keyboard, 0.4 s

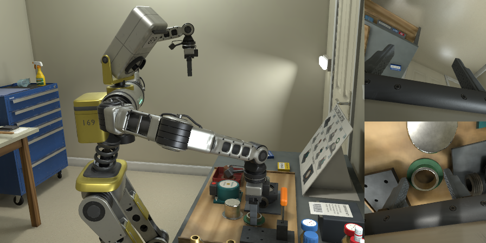R 206 581 1010, 0 100 0, 28 0 96, 67. L 28 211 1773, 0 100 0, 0 0 100, 110. Base. Camera 615, -1 25 97, 100 4 0

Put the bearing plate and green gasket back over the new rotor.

R> x54
